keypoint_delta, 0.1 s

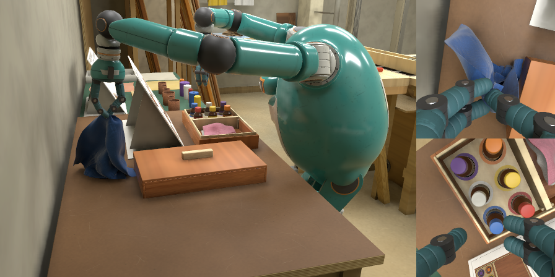R -14 322 1530, 0 100 1, -24 1 -97, 35, tips 0 -27 145, 12 25 146, -12 26 146. L -280 313 1066, -12 99 -2, 91 12 40, 0, tips 0 8 145, 12 -2 147, -12 -2 145. Base. Camera 502, 0 34 94, 100 0 0

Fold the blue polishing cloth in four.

R500500500501500505499500496t500500500i500500500m500500500 L512472497495500499495499499t500475485i500522488m500518490
